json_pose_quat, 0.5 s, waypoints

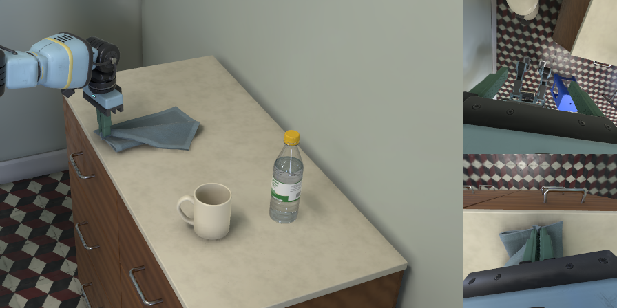R 411 -470 27, 1 0 -100, -24 97 0, 4. L 366 -1 277, 0 0 -100, 0 -100 0, 110. Camera -37 -2034 1068, 38 73 -56, 90 -43 5
{"right": {"position": [0.411, -0.470, 0.027], "rotation": [0.005, -0.121, 0.993, -0.001], "gripper": 0.004}, "left": {"position": [0.366, -0.001, 0.277], "rotation": [0.000, -1.000, 0.000, 0.000], "gripper": 0.110}}

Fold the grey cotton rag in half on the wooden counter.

{"right": {"position": [0.410, -0.462, 0.027], "rotation": [0.005, -0.121, 0.993, 0.000], "gripper": 0.015}}
